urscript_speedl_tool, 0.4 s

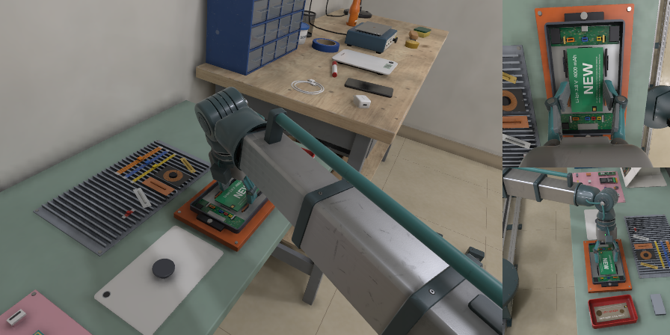R 20 478 574, 17 94 29, 86 0 -51, 57. Camera 509, 6 58 81, 99 -10 0

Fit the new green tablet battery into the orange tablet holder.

speedl(in_tool([-0.002, 0.000, 0.008, 0.00, 0.00, 0.00]), a=5)
rq_move(133)
